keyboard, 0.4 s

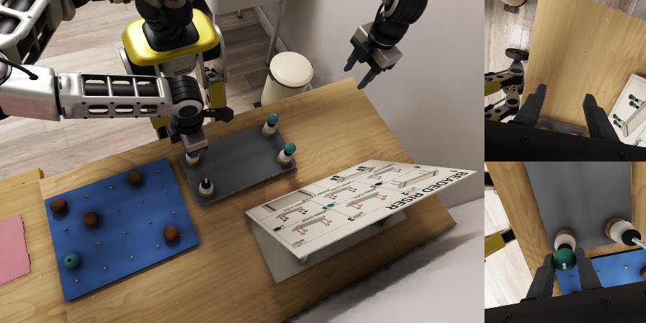R -59 649 316, 0 100 0, 42 0 -91, 29. L 362 565 508, 0 100 0, 46 0 -89, 53. Base. Camera 740, 10 91 40, 99 -11 0

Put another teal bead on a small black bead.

R> z14
